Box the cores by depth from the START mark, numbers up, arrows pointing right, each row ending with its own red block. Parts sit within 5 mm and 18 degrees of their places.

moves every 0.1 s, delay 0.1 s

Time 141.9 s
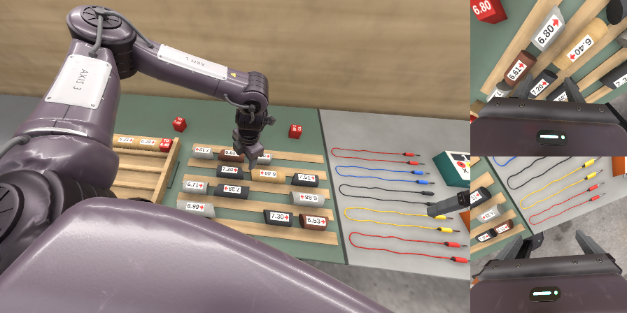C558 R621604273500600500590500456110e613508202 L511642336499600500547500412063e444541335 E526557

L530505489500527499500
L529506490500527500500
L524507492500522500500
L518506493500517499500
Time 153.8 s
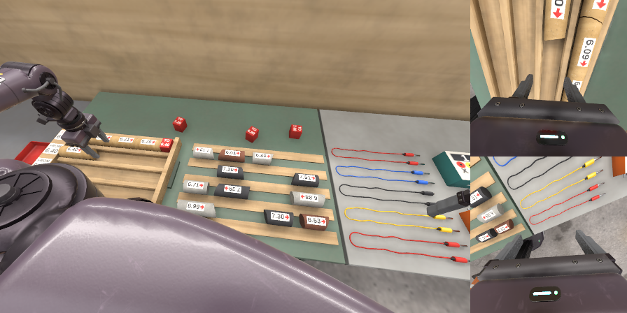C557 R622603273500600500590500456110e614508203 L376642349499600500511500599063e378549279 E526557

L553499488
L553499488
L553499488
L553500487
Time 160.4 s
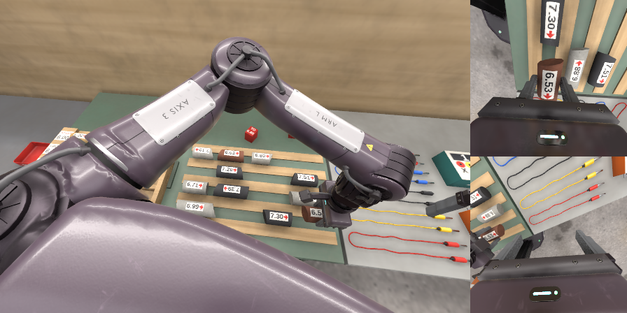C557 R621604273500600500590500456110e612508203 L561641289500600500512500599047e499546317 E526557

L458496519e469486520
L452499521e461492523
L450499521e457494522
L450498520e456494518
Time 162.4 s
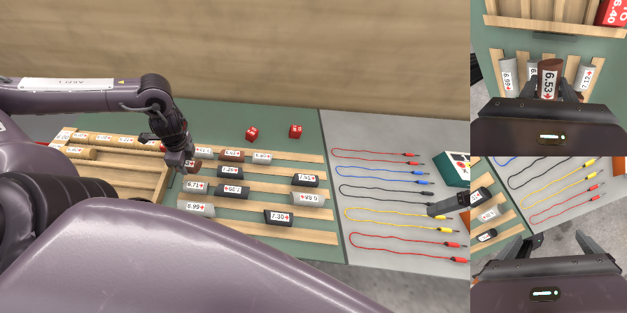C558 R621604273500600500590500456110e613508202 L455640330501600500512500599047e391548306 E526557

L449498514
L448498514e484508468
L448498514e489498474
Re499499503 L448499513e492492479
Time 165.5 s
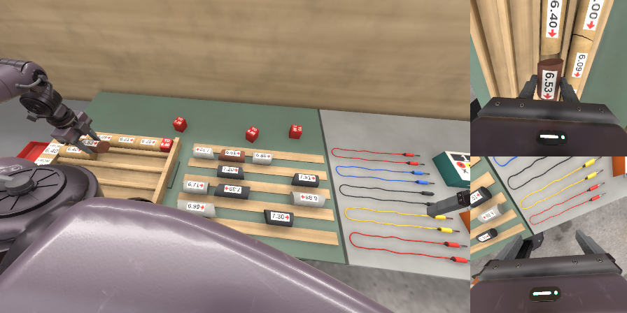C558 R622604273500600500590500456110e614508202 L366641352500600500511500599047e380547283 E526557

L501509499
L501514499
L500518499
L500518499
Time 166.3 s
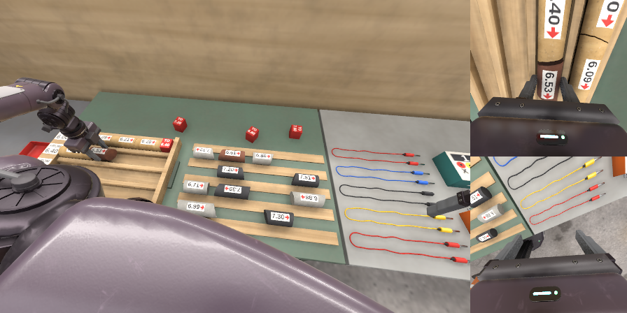C558 R622604273500600500590500456110e614508202 L365655352500600500512500599047e381549287 E526557

L499502499
L499500498
hold
hold
L500499499500500500516
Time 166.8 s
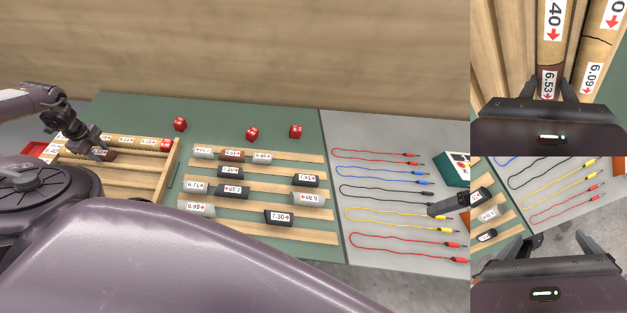C558 R622604273500600500590500456110e614508202 L365656352500600500512500599047e382549289 E526557

hold
hold
hold
hold
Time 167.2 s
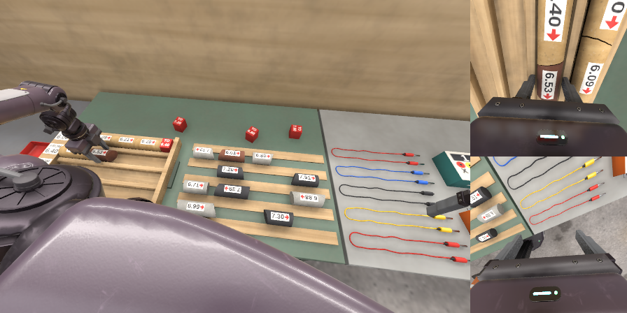C557 R621604273500600500590500456110e613508203 L364656352500600500511500599062e382550289 E526557

hold
L501495499
L501488499
L502478498
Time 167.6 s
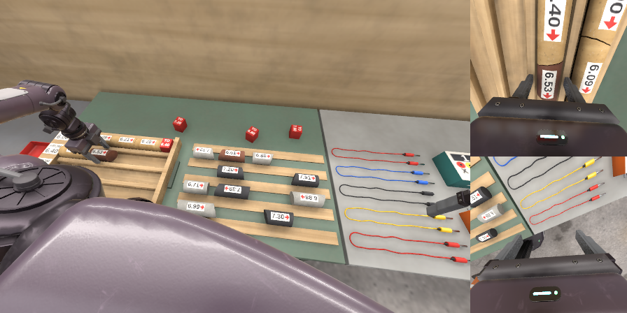C558 R622604273500600500590500456110e614508203 L364655352500600500512500599063e382549289 E526557

L502466498
L508467499e496500490
L518480499e498501493
L531492500e499500497
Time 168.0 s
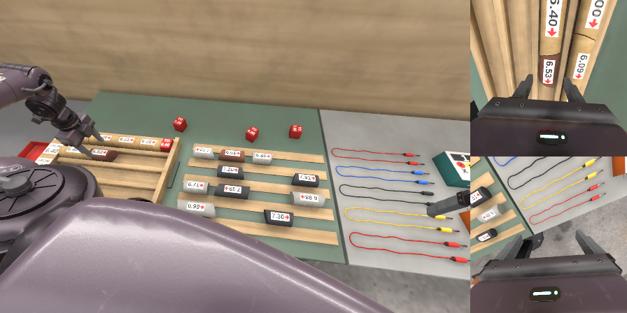C557 R622604273500600500590500456110e614508203 L367643352500600501512499599063e380548284 E526557

L542497499
L549499500
L553499499
L555499499
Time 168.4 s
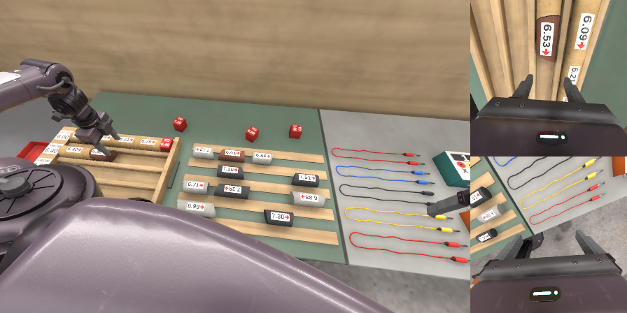C558 R622603273500600500590500456110e613508203 L386642352500600500511500599063e379547283 E526557

L555499499
L554499499
L554499500
L554499500
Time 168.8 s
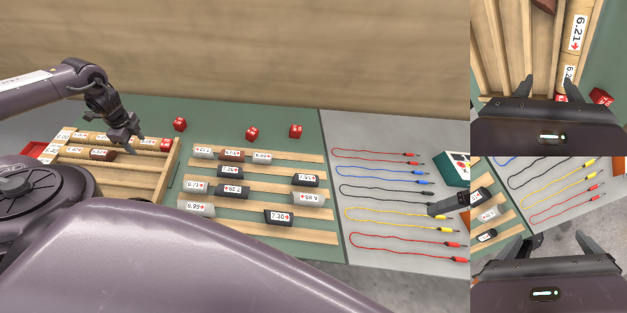C557 R621603273500600500590500456110e613508203 L410642353500600501511500599063e381549288 E526557

L554499499
L554499499
L554500499
L554499500e522509533
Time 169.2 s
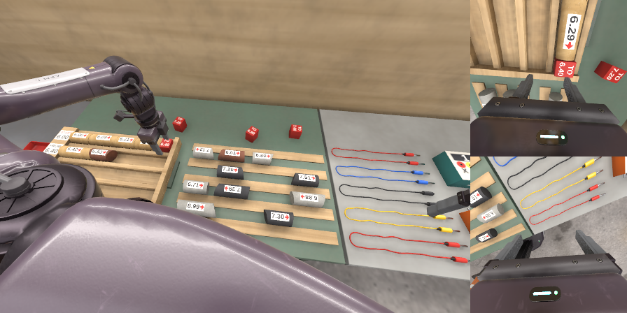C558 R621603273500600500590500456110e613508203 L434642353500600500511500599063e386553298 E526557

L554499500e526507534
L554499500500499500500
L554500499
L554500499e536499532
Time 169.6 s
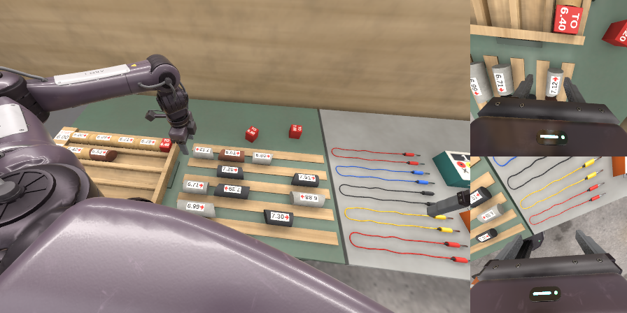C558 R621603273500600500590500456110e613508202 L458642353500600500511500599063e397556313 E526557

L553501499e541490532
L553503500e545488530
L552506499e548486527
L545506500e544489520
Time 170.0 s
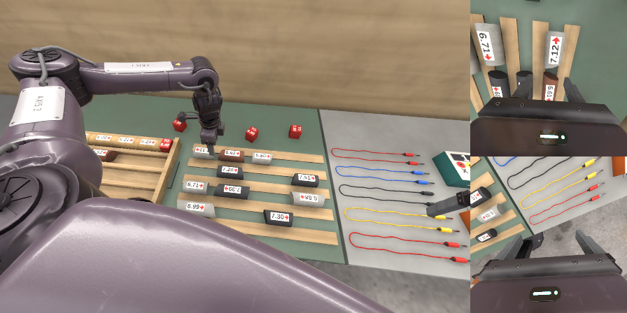C558 R621604273500600500590500456110e613508202 L482644353500600500511500599063e414554326 E526557

L536506500e537497515
L524505499
L512503499
L504501500
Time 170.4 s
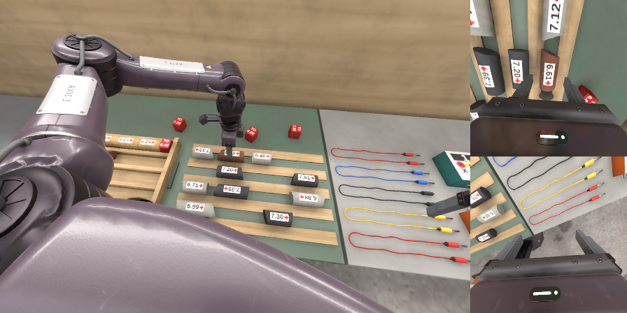C558 R621604273500600500590500456110e612508202 L496646354499600500511500599063e429552333 E526557

L501500499
hold
hold
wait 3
L497500500
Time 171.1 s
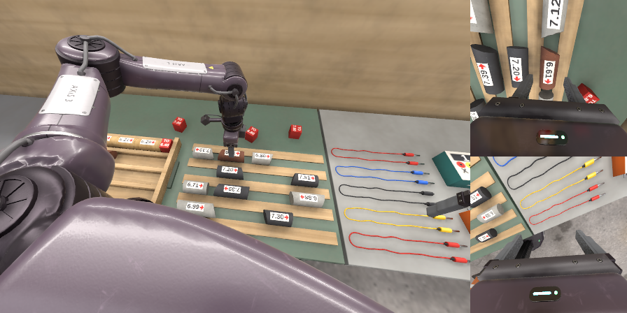C558 R621604273500600500590500456110e613508202 L497647354500600500511500599063e431552333 E526557

hold
hold
hold
L499507499
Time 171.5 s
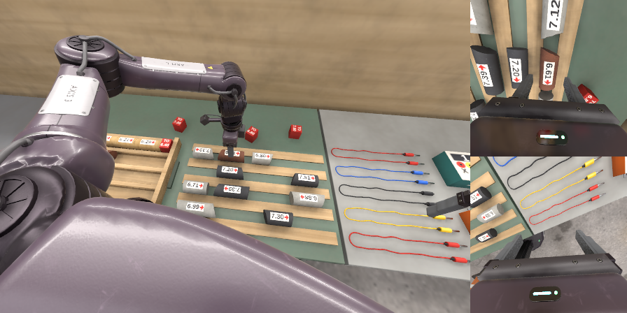C558 R621604273500600500590500456110e613508202 L496647354500600500511500599063e430552333 E526557

L499516498
L499521498500501500500
L499522500
L498520500
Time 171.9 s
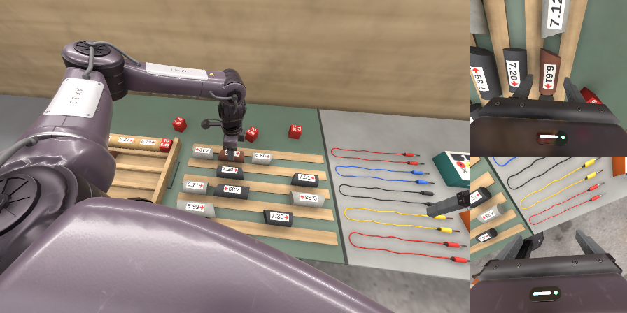C558 R621604273500600500590500456110e613508202 L496653354500600500511500599063e431555333 E526557

L499515499
L499509499
L499504499
L499501499
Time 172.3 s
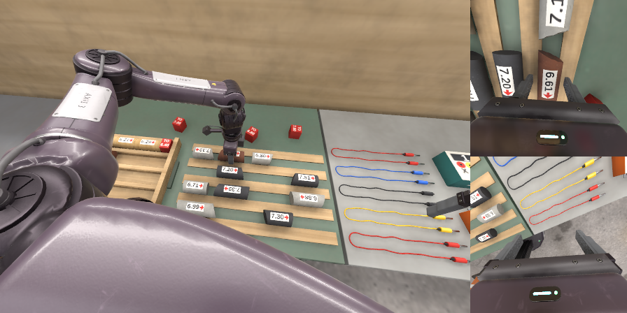C558 R621604273500600500590500456110e613508202 L496660354500600500512500599063e433558333 E526557

hold
hold
L500499500500500500467
hold
hold
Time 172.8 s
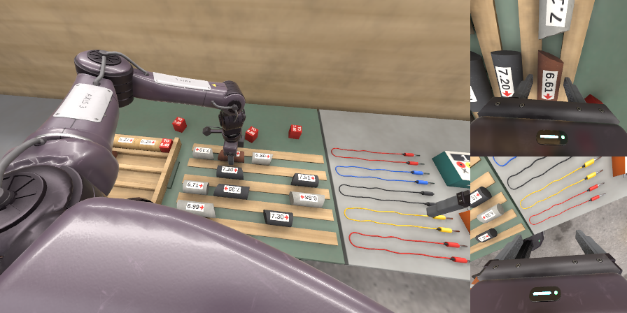C558 R621604273500600500590500456110e613508202 L496660354500600500511500599063e433559333 E526557

hold
hold
hold
L498498499
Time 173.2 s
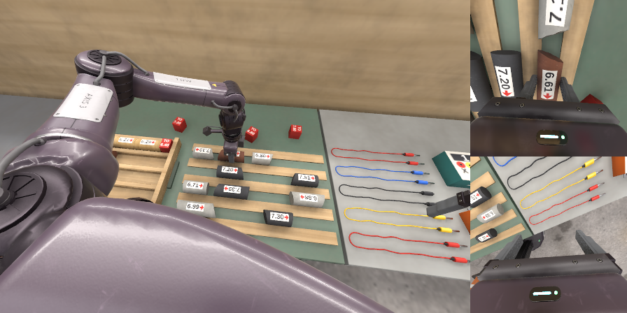C558 R621604273500600500590500456110e613508202 L496660354500600500511500599047e433559333 E526557

L498493499
L499483499
L500466500
L497453499e492476499
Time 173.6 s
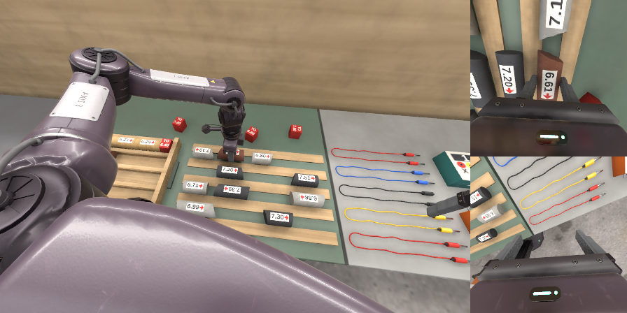C558 R621604273500600500590500456110e613508202 L496656353500600500512500599047e432557333 E526557

L490456499e489472497
L480468498e484472494
L466483498e476482490
L456493498e465493485
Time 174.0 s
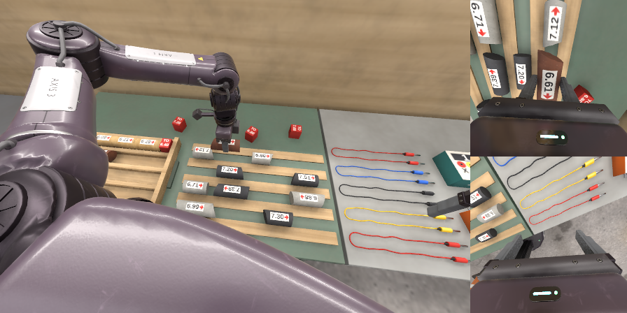C558 R621603273500600500590500456110e612508202 L490639353500600500512500599047e425546331 E526557

L448499497e459500480
L445499497e459503476
L444498497e461504473
L444498497
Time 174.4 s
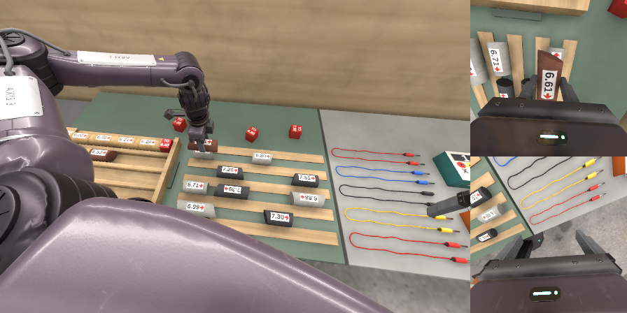C558 R621604273500600500590500456110e613508202 L467640352500600500512500599047e408545322 E526557

L445498496
L445498496
L446498497
L445498497
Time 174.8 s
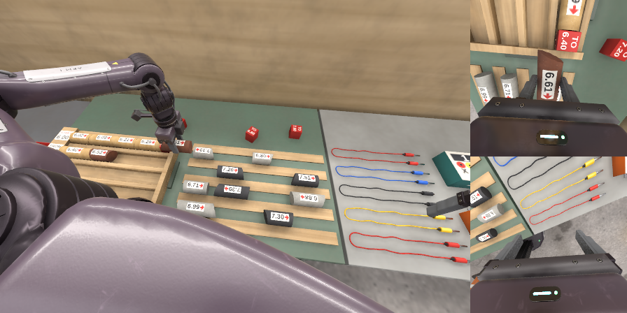C558 R621604273500600500590500456110e613508202 L443640351500600500512500599047e392549307 E526557

L445497497
L445497497
L446498497
L447498496
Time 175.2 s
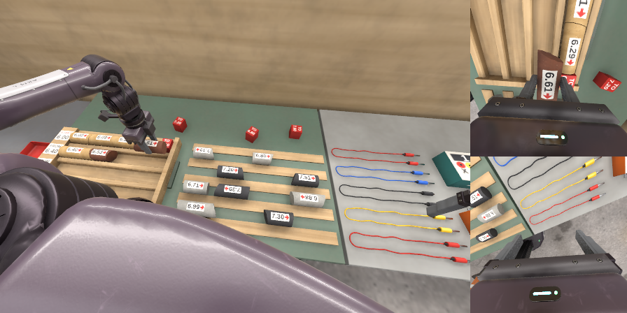C558 R621604273500600500590500456110e613508202 L418640351500600500512500599047e382554291 E526557

L447498496e492497481
L449498497e495489486
Re501501502 L457499497e497488492
L467500498e498490495
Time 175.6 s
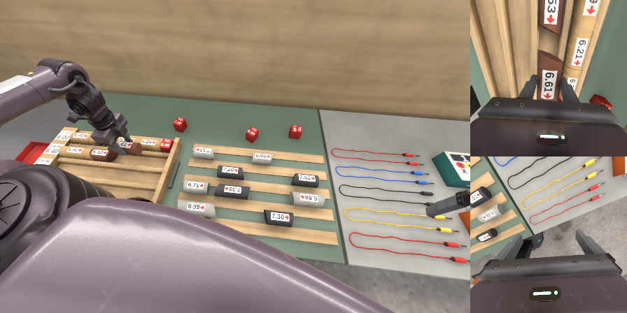C558 R622604273500600500590500456110e614508203 L395641350500600500511500599047e379554281 E526557

L481500498e501494499
L492499500e500495501
hold
L500498498
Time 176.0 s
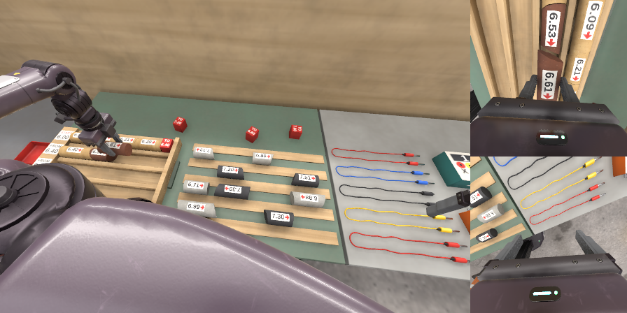C558 R622604273500600500590500456110e614508202 L387641349500600500512500599047e379550280 E526557

hold
hold
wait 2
L502497498
L503496498
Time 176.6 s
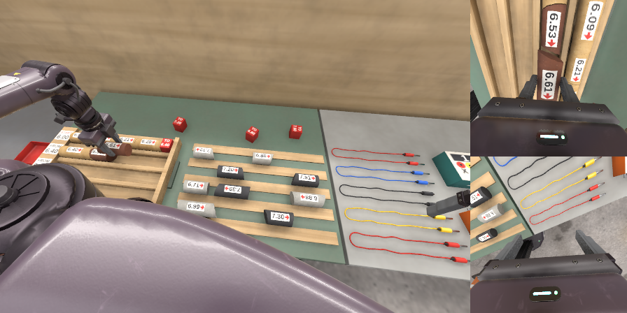C558 R622604273500600500590500456110e614508202 L387641349500600500511500599047e379550280 E526557

hold
L501497499
hold
L501499499
L501503499
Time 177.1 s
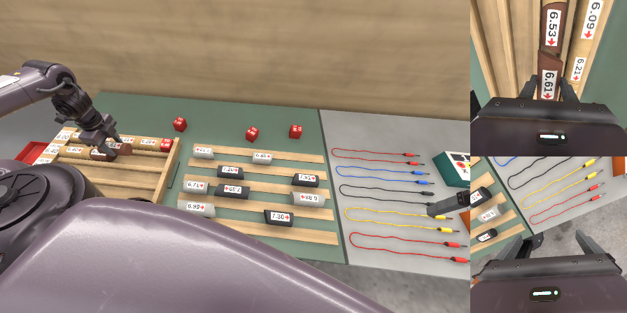C558 R622604273500600500590500456110e614508202 L388641349500600500511500599047e379550280 E526557

L500509498
L500515498
L500518498
L501517499
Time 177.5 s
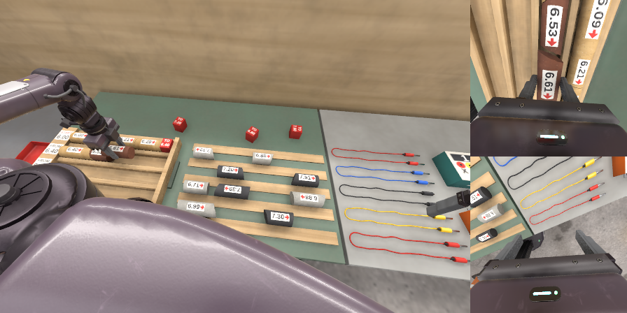C558 R622604273500600500590500456110e614508202 L388647349500600500512500599047e379550281 E526557

L500516499
L499512499
L498507499
L499504498
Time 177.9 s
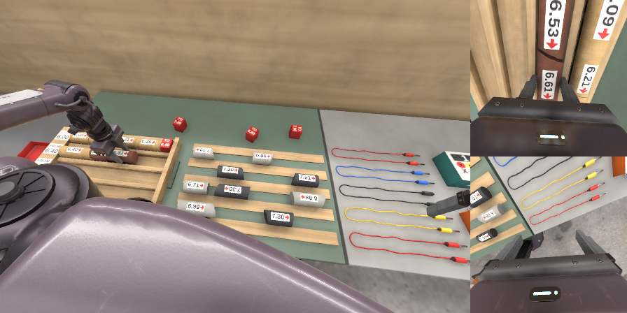C558 R622604273500600500590500456110e614508202 L387655349500600500511500599047e380550284 E526557

L499502499
L499500499
hold
hold
L500499498500500500516
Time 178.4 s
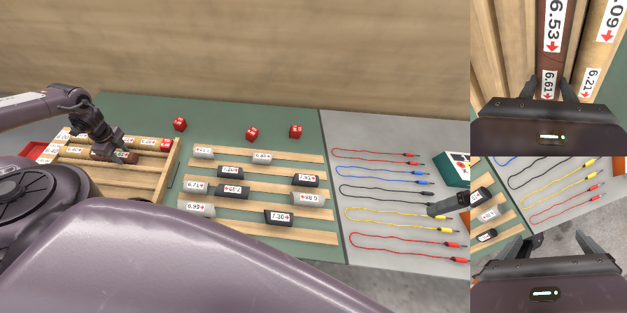C558 R622604273500600500590500456110e614508202 L387657349500600500512500599047e380550285 E526557

hold
hold
hold
hold
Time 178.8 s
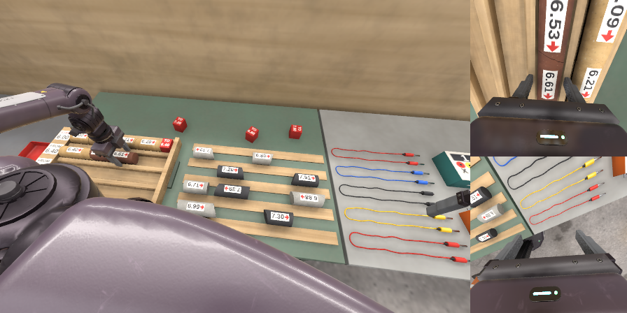C557 R621604273500600500590500456110e614508203 L387657349500600500512500599063e380550285 E526557

L501499499
L501496499
L501489499
L501478499
L502467498
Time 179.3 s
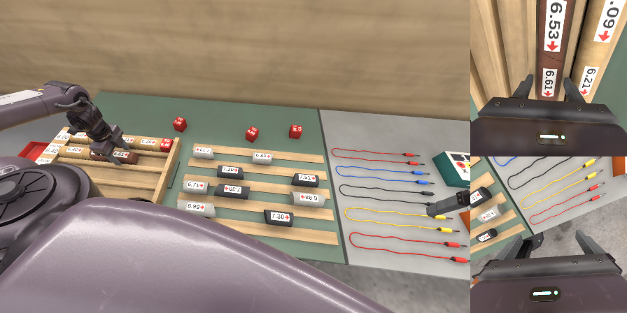C558 R621604273500600500590500456110e614508202 L387653349500600500511500599063e380550284 E526557

L507467495
L516479492
L527491489e498502495
L538497485e499505497
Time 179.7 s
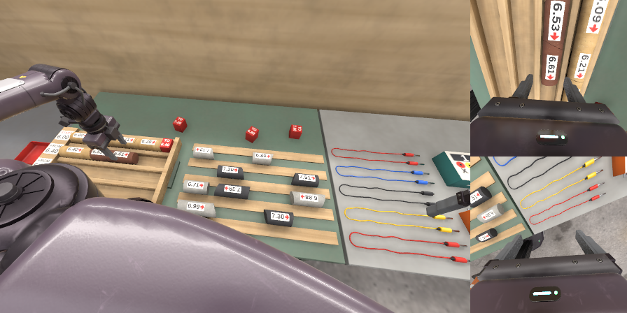C557 R621604273500600500590500456110e614508203 L392642348500600500512500599063e378549280 E526557

L545499481
L548499479
L549499478
L550499479
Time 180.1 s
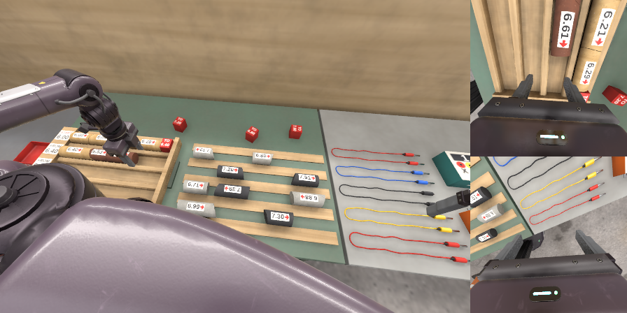C557 R621604273500600500590500456110e614508203 L412642340499600500511500599063e378550278 E526557

L550500479
L550500479
L549500479
L549501479
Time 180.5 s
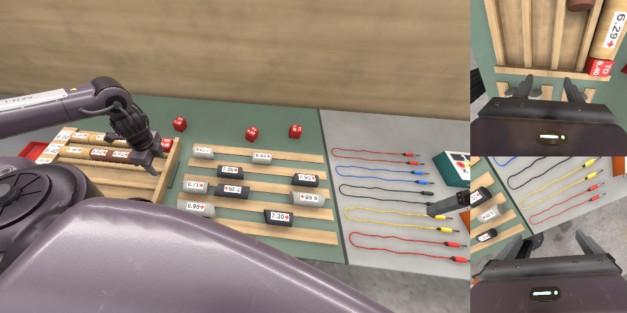C557 R621604273500600500590500456110e613508203 L434642331499600500512500599063e380550285 E526557

L549503479
L547506480
L542507482
L533507485e521507531
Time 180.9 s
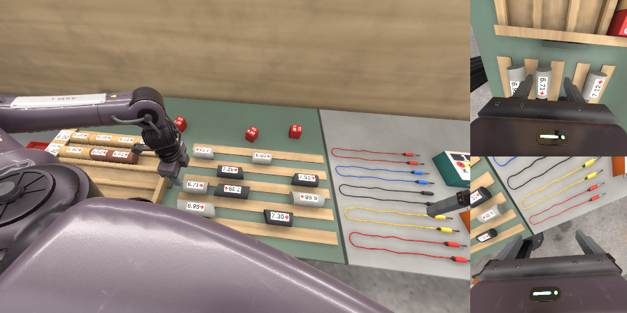C557 R621604273500600500590500456110e613508203 L455644322499600500512500599063e387553300 E526557

L522505490e517503522
L512502494
L505501497
hold
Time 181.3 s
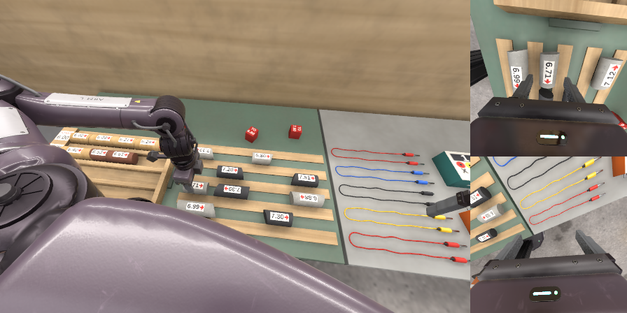C558 R621604273500600500590500456110e613508202 L463647319500600500512500599063e394556310 E526557

hold
hold
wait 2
L498500499
hold
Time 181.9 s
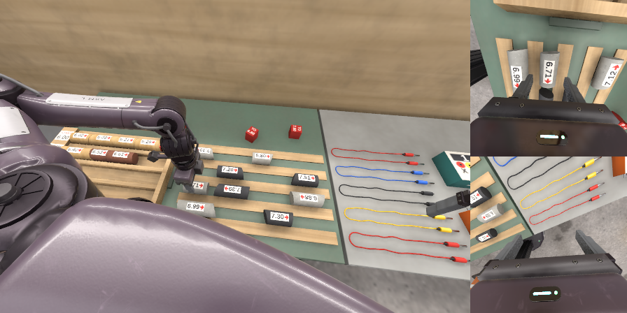C557 R621604273500600500590500456110e613508202 L464647319500600500512500599063e395556311 E526557

hold
hold
L499507500
L498516499
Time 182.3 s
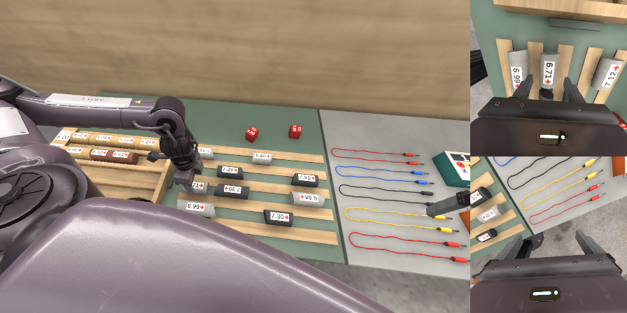C557 R621604273500600500590500456110e613508203 L463647319500600500512500599063e394556310 E526557

L498521499
L499522499
L499519499
L499515499
